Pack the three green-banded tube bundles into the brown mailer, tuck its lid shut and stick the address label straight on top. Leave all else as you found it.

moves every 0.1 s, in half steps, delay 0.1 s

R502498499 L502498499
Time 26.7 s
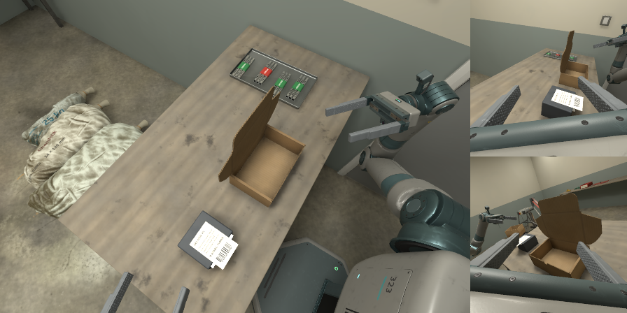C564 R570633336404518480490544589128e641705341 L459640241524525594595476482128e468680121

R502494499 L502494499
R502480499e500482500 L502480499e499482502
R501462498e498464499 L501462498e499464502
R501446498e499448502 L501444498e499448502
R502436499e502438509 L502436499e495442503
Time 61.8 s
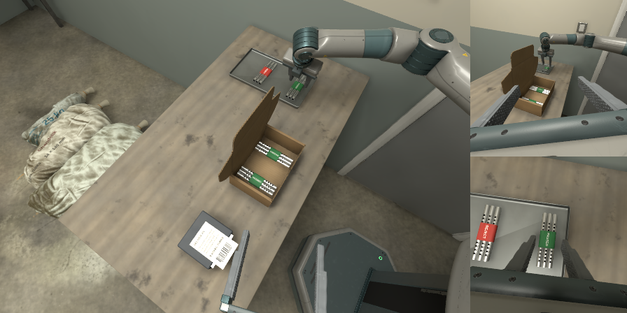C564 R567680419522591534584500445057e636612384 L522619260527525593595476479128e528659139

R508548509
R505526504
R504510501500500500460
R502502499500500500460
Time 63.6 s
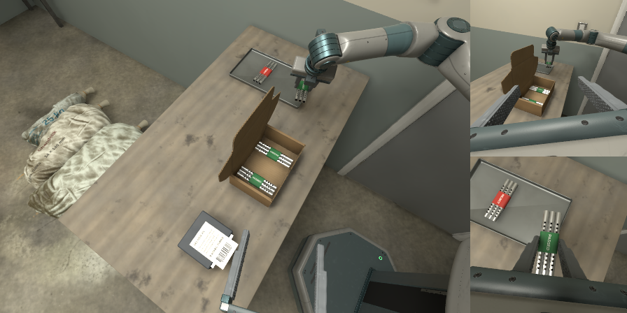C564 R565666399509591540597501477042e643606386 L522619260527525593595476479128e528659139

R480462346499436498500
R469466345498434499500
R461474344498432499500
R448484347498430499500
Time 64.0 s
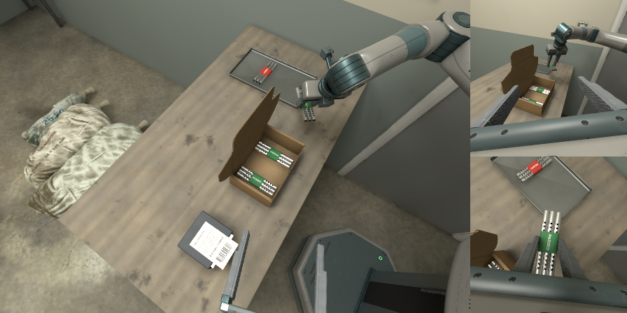C564 R561660372494591541599500515042e640602385 L522619260527525593595476479128e528659140

R434496351500428500500
R419514361500430500500e418506461
R407528372500432500500e415512456
R403536385498438499500e420522455
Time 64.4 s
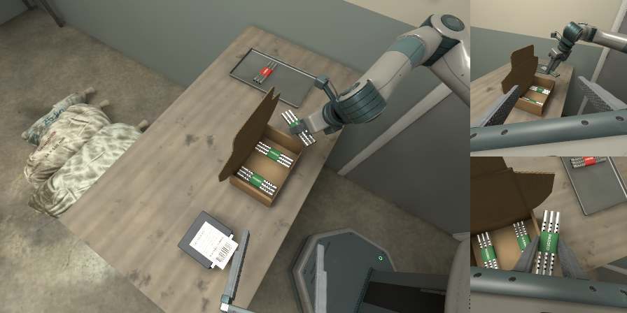C564 R550659347478591535584499554042e628601380 L522619260527525593595476479128e528659140

R407538399498444501500e428524455
R427532424498456501500
R449520447499470502500
R475510474499484502500
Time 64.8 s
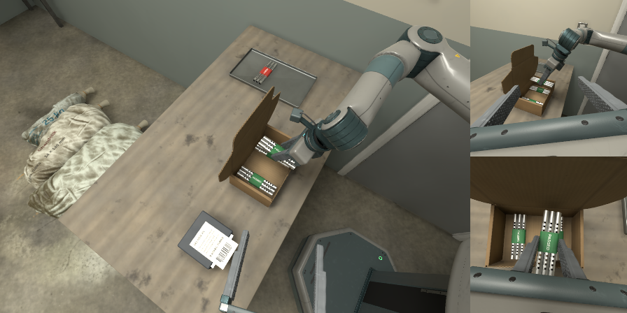C564 R534665329469592525561499579042e615604372 L522619260527525593595476479128e528659139

hold
R501500498499498502500
R502498501
hold
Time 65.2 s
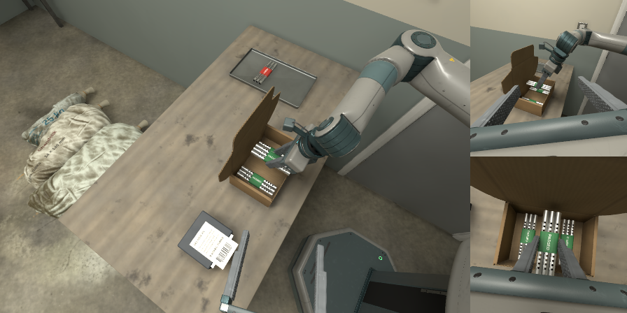C564 R531667325466591522555500583042e613605370 L522619260527525593595476479128e528659139

hold
hold
R498506506
R493518508
R491538510
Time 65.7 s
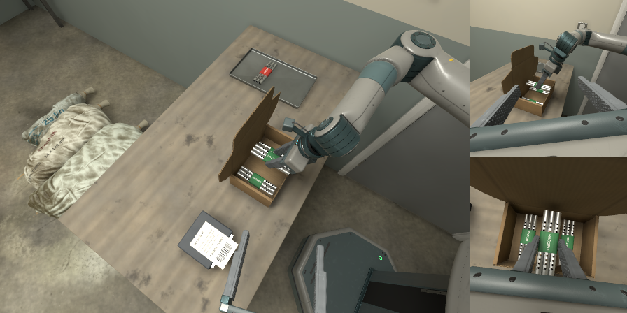C564 R530668326466591522555500583042e613605370 L522619260527525593595476479128e528659139

R494556507
R497568503
R499572502
R499562502
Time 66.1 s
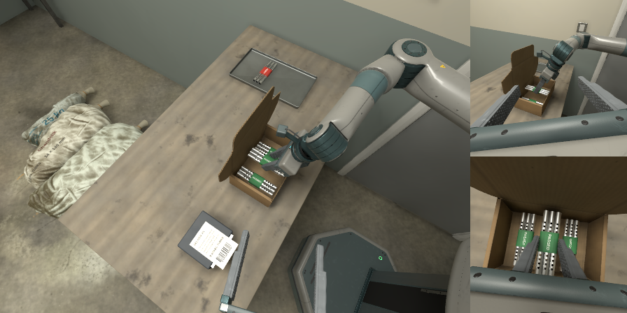C564 R528678327466591522555500583042e613611370 L522619260527525593595476479128e528659139

R502550501
R502536501
R502524501
R502512501
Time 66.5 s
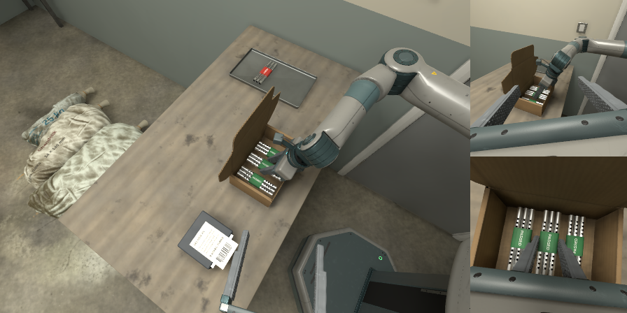C564 R528687327466591522555500583042e613617370 L522619260527525593595476479128e528659139

hold
hold
R502500501500500500510
R502500501500500500508
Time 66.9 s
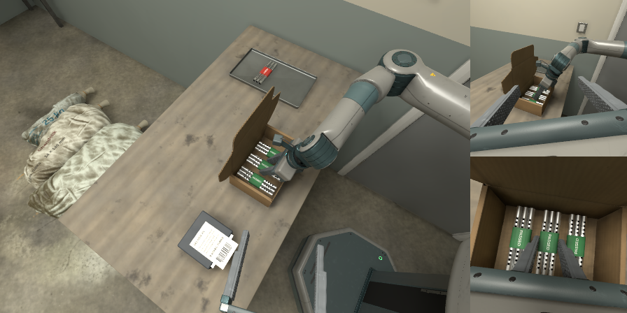C564 R528688327466591523555500583042e613619370 L522619260527525593595476479128e528659139

hold
hold
R504494499
R504480499
R507460498e499476502
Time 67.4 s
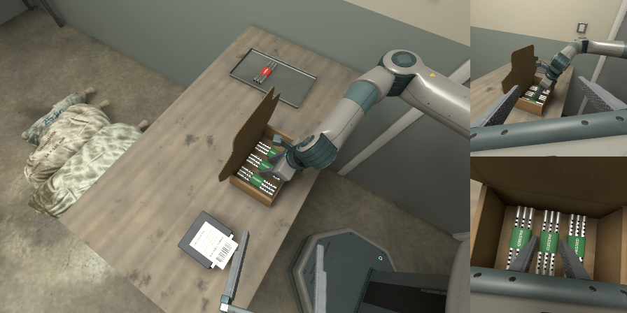C564 R528688327466591523555500583050e613619370 L522619260527525593595476479128e528659139

R512426495e501454504
R517396491e502434507
R522374488
R527370485
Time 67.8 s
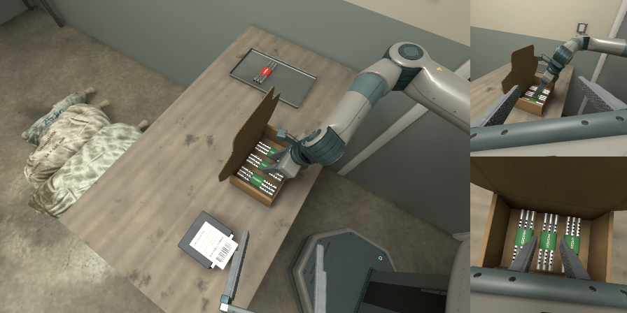C564 R529678326466591522555500583050e613612370 L522619260527525593595476479128e528659139

R525392485
R522424488
R514462494
R509484498
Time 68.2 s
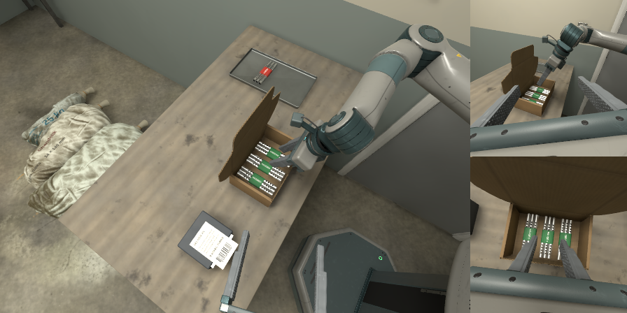C564 R533659323466591523555500583050e614601371 L522619260527525593595476479128e528659140

hold
hold
hold
R502498499 B499499500
B496493501
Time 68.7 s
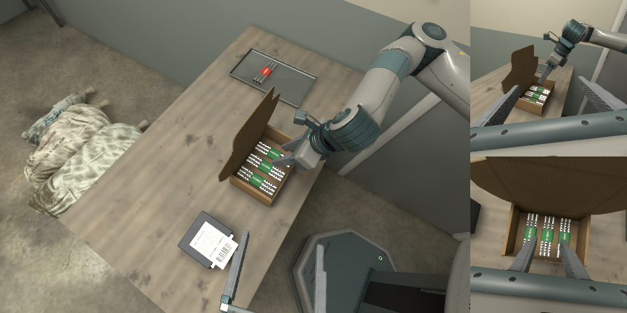C564 R534657323466591522555500583050e614600371 L522619260527525593595476479128e528659140

B490484503
B488479503
B491485502
hold
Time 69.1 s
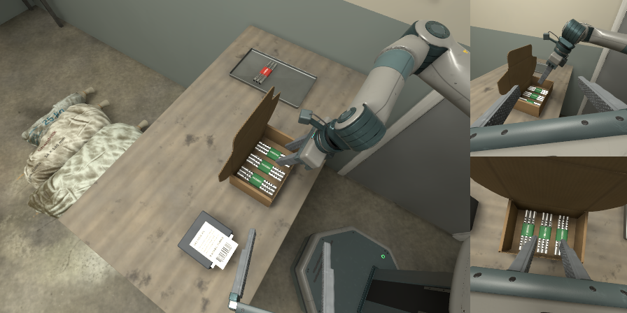C564 R539657325466591522555500584050e619600373 L528619262527525593595476479128e534659142

hold
hold
hold
hold
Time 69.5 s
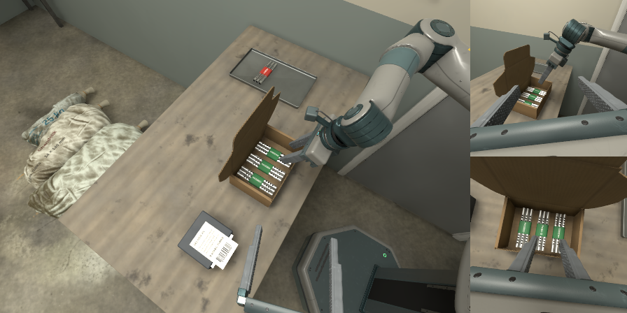C564 R540657325466591522554500584050e620600374 L528619262527525593595476479128e535659142

hold
hold
hold
hold
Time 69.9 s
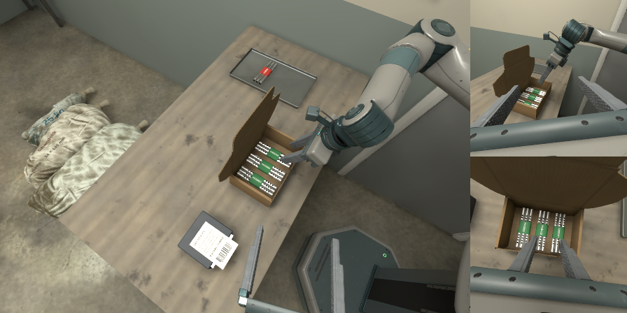C564 R541657326466591522555500584050e620599374 L530618263527525593595476479128e535659142

hold
hold
R503498503500498500486 L503498503499500502460
R503494509500494500500 L495502509494502505460
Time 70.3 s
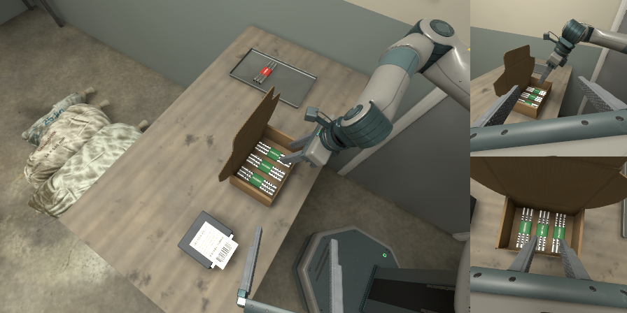C564 R540657325466591522555500584050e620600374 L529619262527525593595476479128e535659142

R505490518501484498500 L485508521487506509460
R509482538501470498500 L468518538476512516500
R512474556501454496500 L452528556466518523500
R516468572500444494500 L437536571455522530460
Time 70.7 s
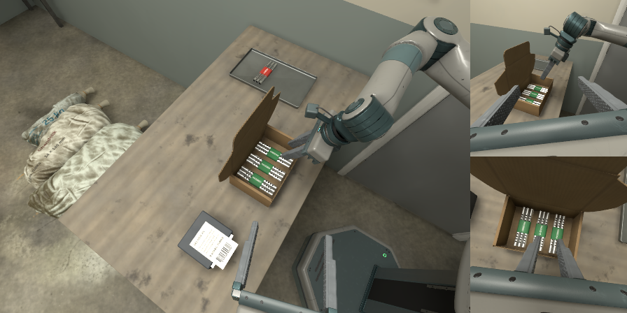C564 R541656328465592520547499588036e623599376 L526620265528532590595479478120e531656147

R518464579500436494500 L428540579449526537460
R518462580500432494500 L421542581447526538460
R519460583502428492500 L417542582444526540485
R518460585502426492500 L415542583442528541500
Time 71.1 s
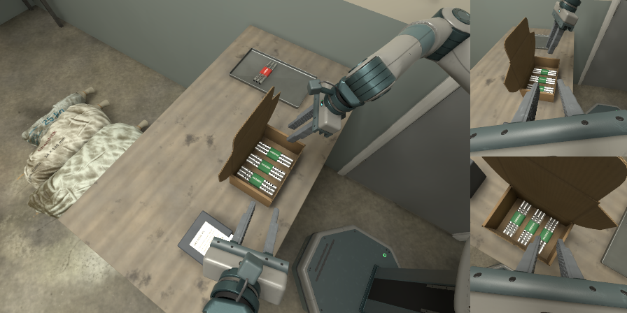C564 R543650341464593507513498599036e637599384 L514627278532560573594489467040e518642170

R516460584502426492500 L413540580442528541500e473364659
R513462583502426494500 L414538577446526540500e487354647
R509464582502426494500 L417532569451524539500e503356637
R500468575502426492500 L433524551461518532500
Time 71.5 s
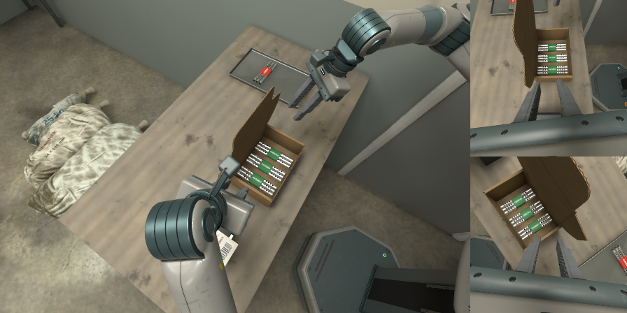C564 R545644356469595493470497595036e645598388 L499635293526587543588497453036e512620197

R489474570502428492500 L452514534472512523500
R472482558502432492500 L472508517483506514500
R457488546504440495500 L486504506
R457494531503452497500
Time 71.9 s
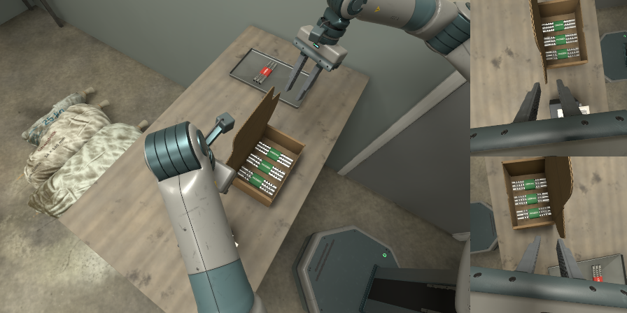C564 R544639369479596481432499574036e641597386 L490638300516596522584499445036e514605214

R466498521503466497500
R482498511502480499500
hold
L504498499
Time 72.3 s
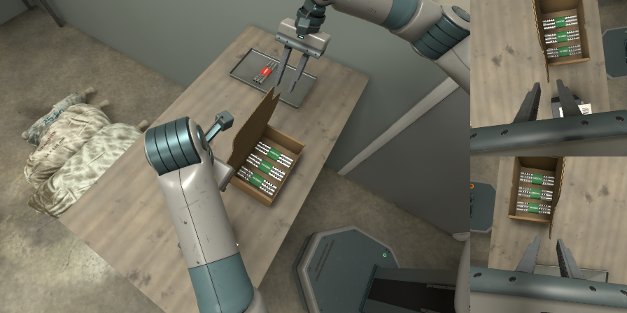C564 R537639374486596477417501556036e630595380 L489639301514597521584500445036e515604215

hold
hold
hold
hold
hold
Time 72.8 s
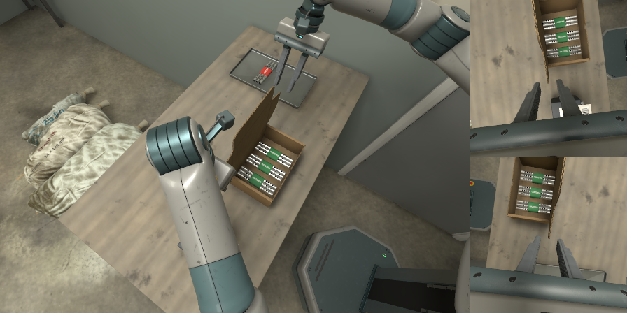C564 R537639374486596478416500555036e629595379 L489639301514597521584500445036e515605215

R501496496 L503496497
hold
hold
L503498497
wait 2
R500514494500500500496 L506514502500500500496
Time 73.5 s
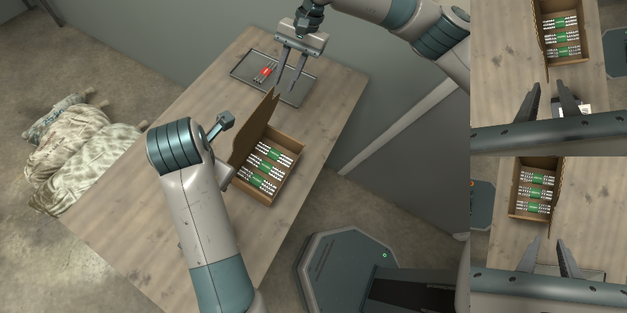C564 R537639374486596478416500555036e629595379 L489638300514597521584500445036e515605215

R498530491 L507530504
R494554486500500500496 L512554510
R493566483 L511566514500500500496
R493566483500500500496 L512566514
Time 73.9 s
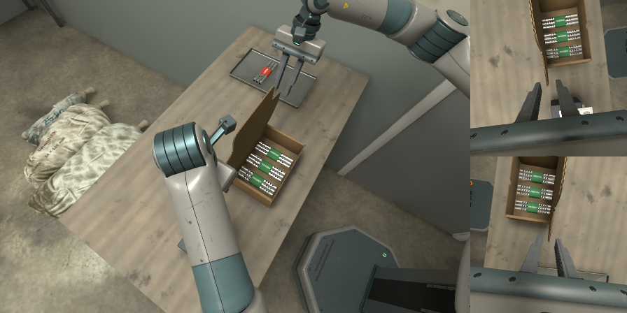C564 R536645373486596478416500555028e629598380 L490644302514597521584500445028e515607215

R494552486 L510552509502500501496
R497530491 L507530504
R500512494502500501496 L504512499502500501496
hold
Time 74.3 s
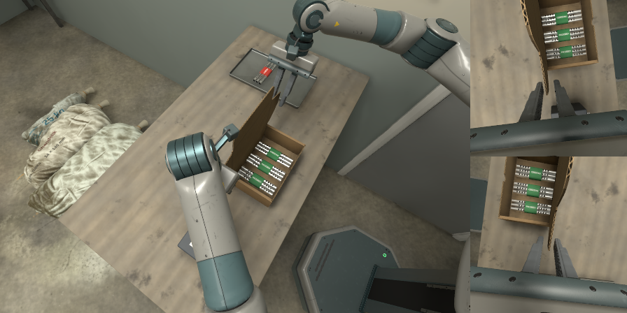C564 R535653371486596478416500555020e629603380 L491653304514597522584500445020e515613214

R503498497500500500496 L502498499500500500496
hold
R502498499500500500496 L502498499500500500496
L502498499
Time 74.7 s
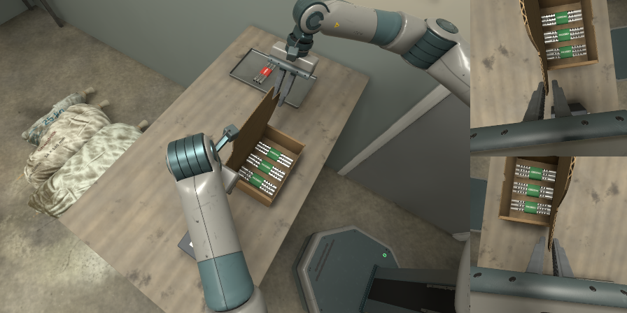C564 R535654371486597478416500555012e629603380 L491653304514597522584500445012e515614214

R502498499500500500497 L502498499500500500497
hold
R501498498500500500497 L502498499500500500497
hold
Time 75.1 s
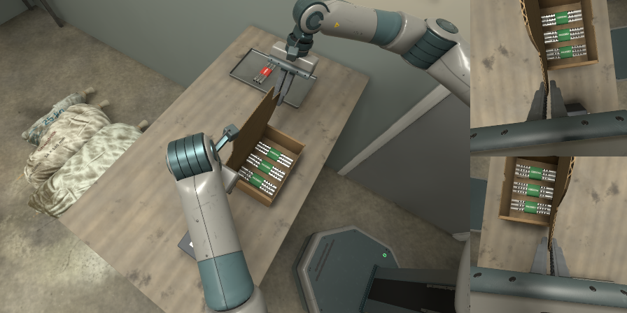C564 R535654371486597478416500555003e629603380 L491653304514597522584500445003e515614214

R503498497 L503498497500500500497
R506498495500508500500 L507498496500492500500
R509498490500520500500 L511498493500482500500
R515498486500538500500 L519498491500462500506
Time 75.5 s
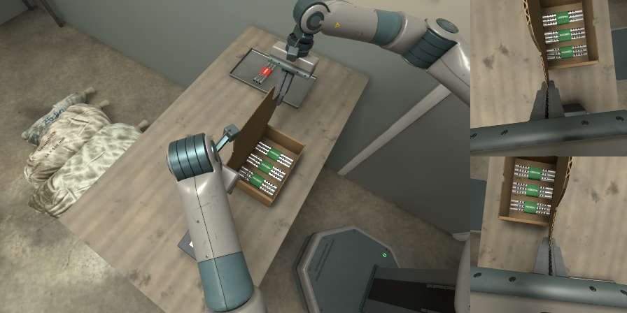C564 R535654371485597479418500557003e629603380 L492653304513597522585500448002e515614214

R521498479500556500500 L526498489500446500500
R523498473500570500500 L534498489500430500500
R522498467500576500500 L538498493500424500500
R519498464498580499500 L541498496501420498500
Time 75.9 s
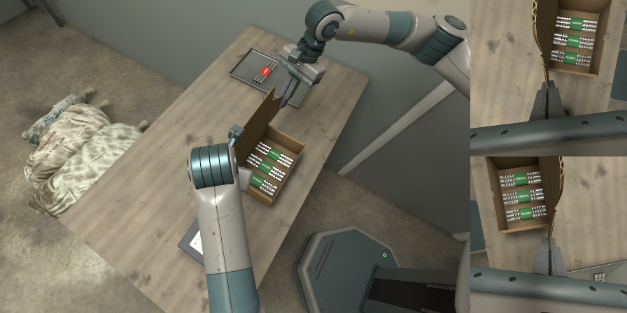C564 R538654368479597485441499581003e636603384 L496653302505597526598501478002e513616208

R515498463498580499500e511484503 L540498499501420498500
R510498459499582502500e502482499 L541498504500420500500e502496509
R508500459501580502500 L541498508502420501500e502496520
R504500457500580506500 L540500512505420504500
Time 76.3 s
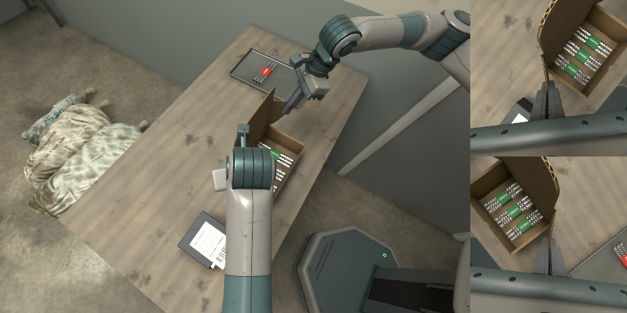C564 R541654361473596497486499599003e640601386 L502654302492596526596501526003e513618205

R503502457502580509500 L542502515508420507500
R503506457504578516500 L542506515514422510500
R503510457506576523500 L541510516519426514500
R506520460512566535500 L541520510528436525500
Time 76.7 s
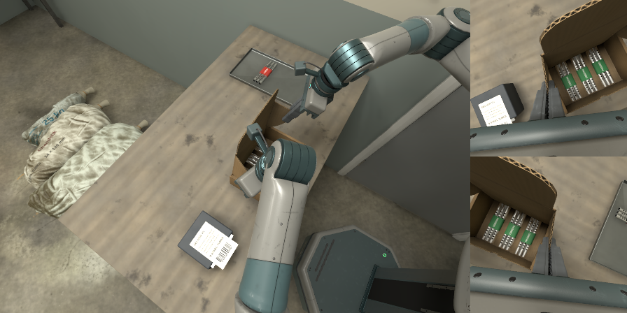C564 R541655354469594513533498594003e638599385 L508655304476594523573502568003e514618208

R511528464517554547500 L540528506535446536500e505532506
R517538470525534556500 L536538498541466546500e500530485
R520542477529516557500 L530542492539484549500
R518536482526504545500 L524536489531496543500
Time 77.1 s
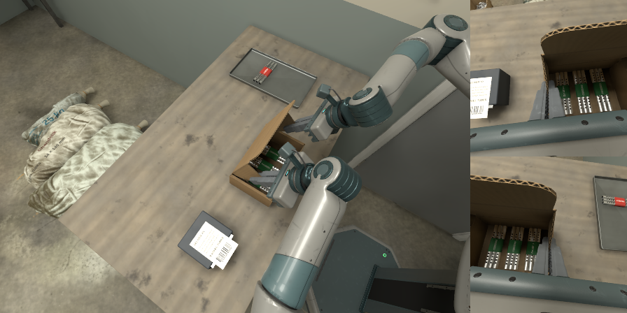C564 R543660349450579535559502581003e637604384 L515660305448579532550498587003e514623210

R514526488520500531500 L517526491520500529500e502526486
R507512492510500516500 L510514495510500516500e500506494
R504504495505500506500
hold
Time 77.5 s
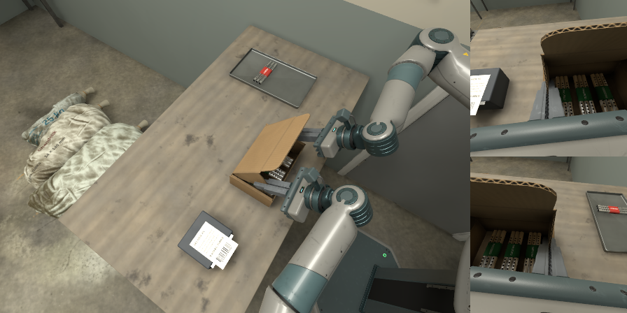C564 R545664347436564543559505580003e639613385 L517664304434564540550496587003e515628207

hold
hold
R503498497500500500519
hold
hold
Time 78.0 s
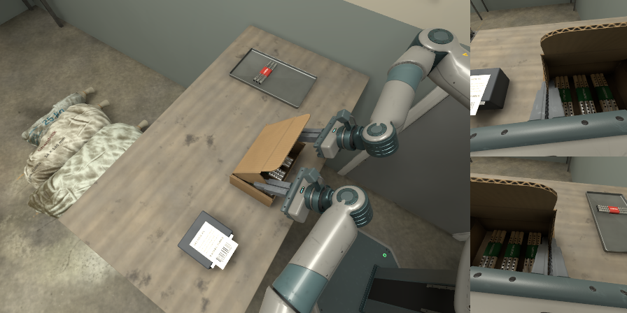C564 R545664347436564543559504580019e638613385 L517664304434564540550496587002e514628207

R501498498
R507494496
R520484489
R537468480
R555452471499498498500e510466507
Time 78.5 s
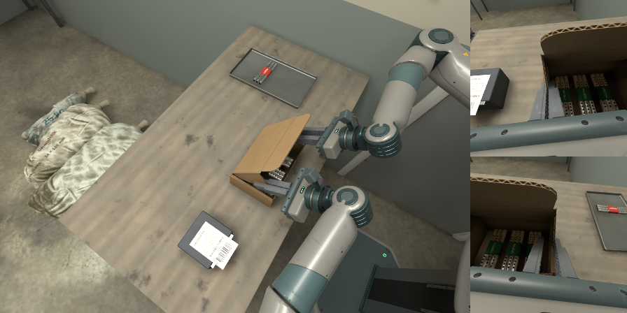C564 R547663346436564543559505580022e639613385 L517664304434564540550496587002e514628207

R556442479502492494530e524452511 Le500500500
R542438498507482492500
R520432529513468485500
R504420556521454477500
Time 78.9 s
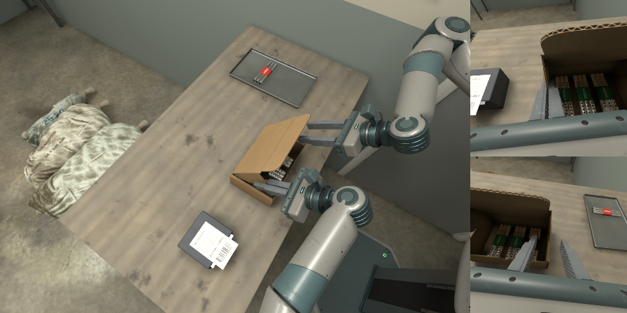C564 R555654343436565540554501584052e642606387 L517664304434564540550497587003e514627207

R497406574525442472500
R493400579528436469500e609422520
R490402574528432469500e589432510
R485408558530430471500e558440501 L502500499501502498500
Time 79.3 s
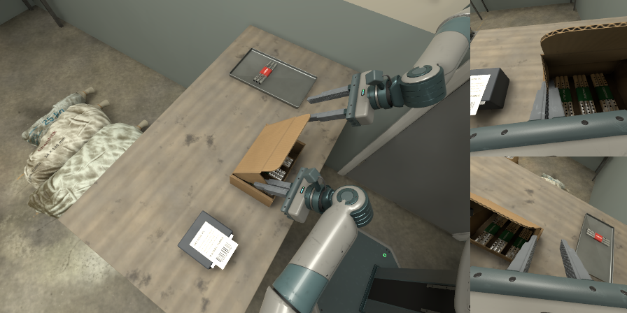C564 R554639356436571529521481596052e660594392 L517664304434564540550497587003e514627207

R478420533530430471500
R469432507530430469500
R459450475532430470500
R450466443532432470500
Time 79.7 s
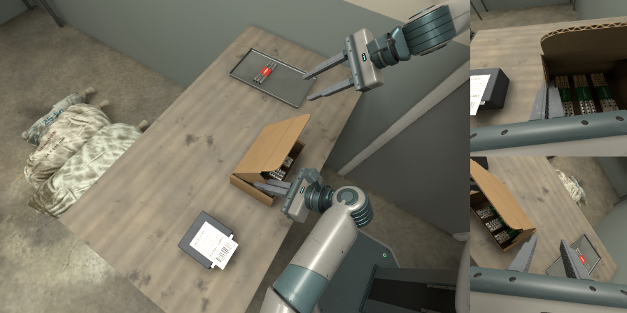C564 R550625362440579515477465591052e666584391 L517664304434564540550496587003e514627206

R442482414532432470500
R436492393530432469500e373456443
R440502388527440473500
R452512396521452479500
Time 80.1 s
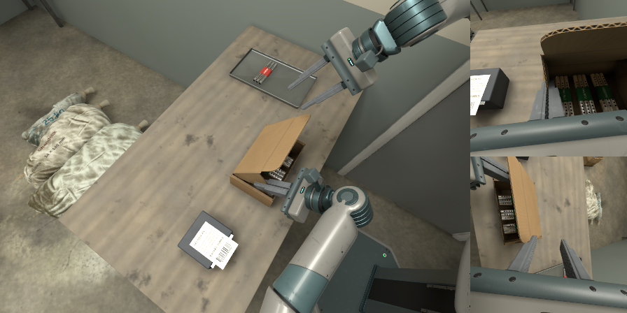C564 R540622348451587508437458565052e650576384 L517664304434564540550496587003e514627206

R474522413515470486500
R498532430507484492500
R517546449500494494500
R529562465494498492500
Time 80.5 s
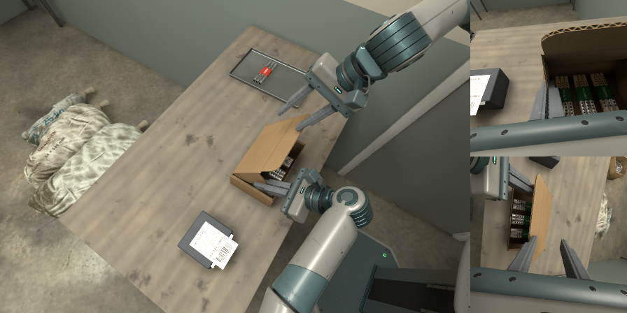C564 R535627333458590507423460549051e635573376 L517664304435564540550497586003e514627207

R528570477491500489500
R517570486491500487500 L502496501
R506554493493500489500e489526503
R501534496
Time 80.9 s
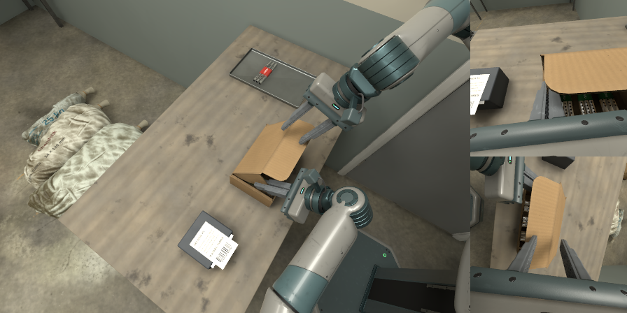C564 R539637330464593503420467550051e633577377 L517665304435564541550496587003e514628206

hold
hold
hold
R502502499499502502500 L502496499500500500515
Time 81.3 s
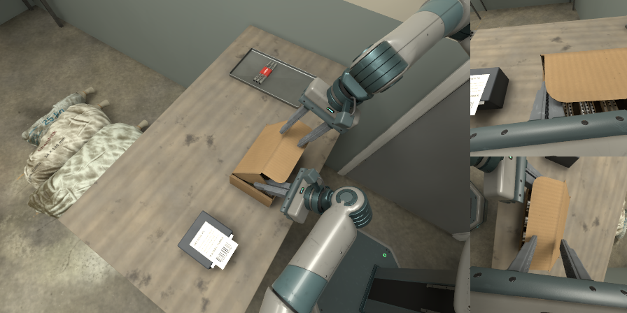C564 R539640329465594502419469550051e632578377 L517665304435564541550496586003e514628206

hold
R501500498
hold
L503498497
L514498489e499488502
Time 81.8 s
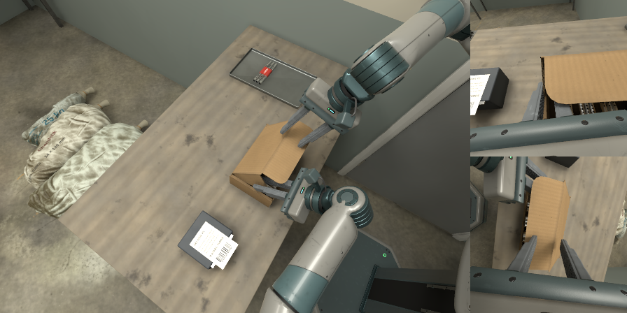C564 R540640329465594502420469551052e632578377 L517664304435564541550496586018e514628206

L531498480e496466505
L557496463e495440511
L576494450e496420520
L566492440e495418509
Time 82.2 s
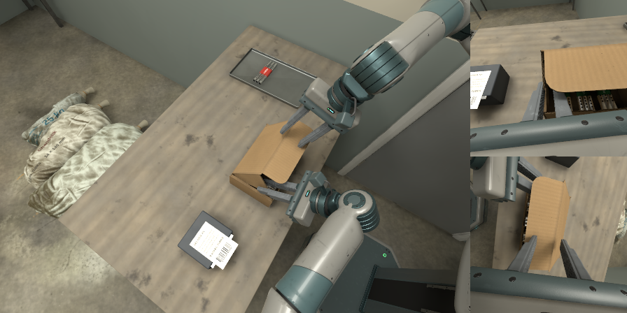C564 R539640329466594502419469551052e632578377 L522664301435564541550496586018e514623207

L540494437499500498500e494430486
L494496423495500494500e488452436
R500502500 L457496414495500494500e485470389
R503506497501502504500 L432496413494500492500e491478364
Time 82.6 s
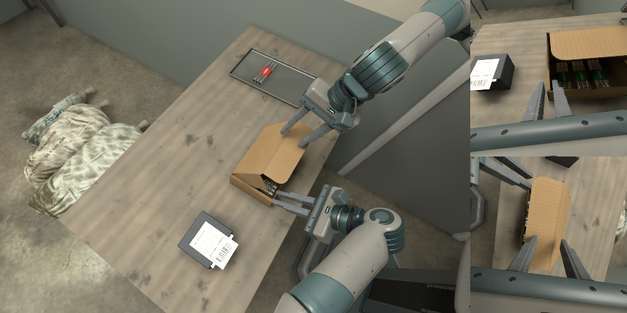C564 R540640329465594502420469551052e632578377 L530663291435564541550496586018e513610205

R508512494503502505500 L418492425493500489540e496478359
R513520491504502507500 L404486457491500487540e503472386
R516526490503502509500 L390480492488502484525e505468420
R516528490505502510500 L382478531485502481500e503464476
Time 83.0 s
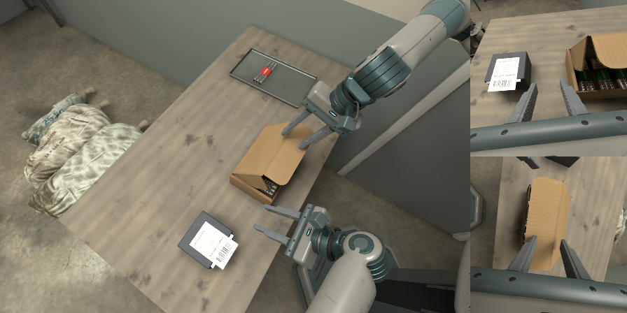C564 R541641328464593503420467551052e633579378 L516662278439570538550497586058e511606182

R516530490505500510500 L380474564484504478500e501464525
R515528492503500509500 L389474592484504476500e498468568
R512526493502500507500 L403478609485504475500e500476604
R509518497 L432490622485502475500e505486637
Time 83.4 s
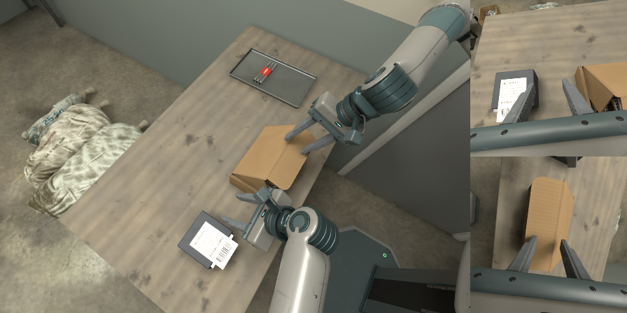C564 R543646326459591506422461550052e634580379 L495659286449580532552499586060e512600182

R505508497501502504500 L463502631482502476500e514492661
L505520637484504476500e524504670
L538534639484504478500
R500500500 L568546635485504481500
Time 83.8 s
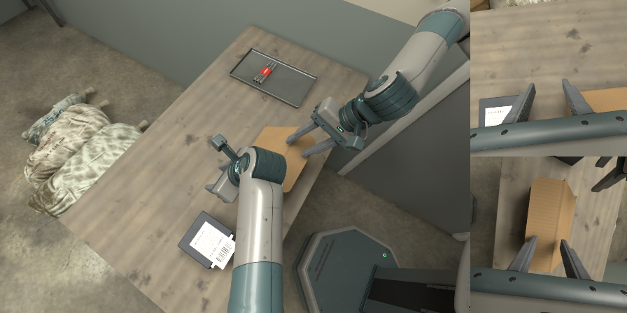C564 R544648326457590507423460550052e635581379 L486658308464590524553499585060e513597207

L582550629487502481500
L584550615488502484500
R500500500500500500500 L576548596489502486500
L557550561
